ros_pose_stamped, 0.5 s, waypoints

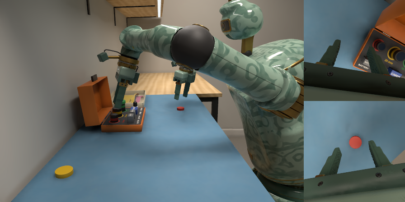R 438 -180 850, 17 -12 -98, -59 -81 -1, 60. L 658 146 903, 29 10 -95, 31 -95 0, 59. Base. Camera 467 865 1087, 10 -96 -24, -99 -10 -3
right_pose: {position: {x: 0.4377, y: -0.1796, z: 0.8500}, orientation: {x: 0.945, y: -0.309, z: 0.102, w: 0.030}}
right_gripper: {position: 0.0599}
left_pose: {position: {x: 0.6577, y: 0.1463, z: 0.9034}, orientation: {x: -0.975, y: -0.157, z: -0.155, w: 0.026}}
left_gripper: {position: 0.0585}
base: {forward: 0.0000, left: 0.0000, turn_left: 0.000}

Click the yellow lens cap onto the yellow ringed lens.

right_pose: {position: {x: 0.4376, y: -0.1795, z: 0.8501}, orientation: {x: 0.945, y: -0.309, z: 0.102, w: 0.031}}
left_pose: {position: {x: 0.7122, y: 0.3410, z: 0.8798}, orientation: {x: -0.971, y: -0.183, z: -0.153, w: 0.031}}
base: {forward: 0.0000, left: 0.0002, turn_left: 0.000}
